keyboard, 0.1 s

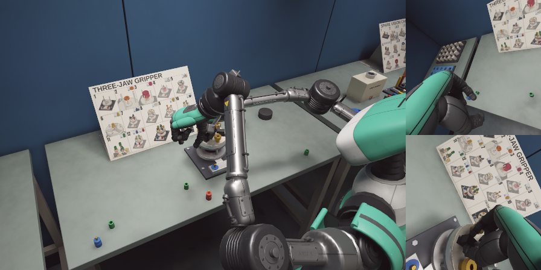R 31 704 894, 11 97 21, -83 -3 56, 8, tips 17 31 124, 15 62 126, 6 45 62, -10 43 56, -22 41 50. L -27 508 612, 0 100 0, 94 0 -34, 15, tips 15 -26 124, 15 -68 126, 6 -43 74, -10 -40 66, -22 -39 60. Base. Camera 840, 1 62 78, 100 -2 0

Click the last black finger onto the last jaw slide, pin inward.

R> r2 z4 thumb 0 -3 0 index 0 3 0
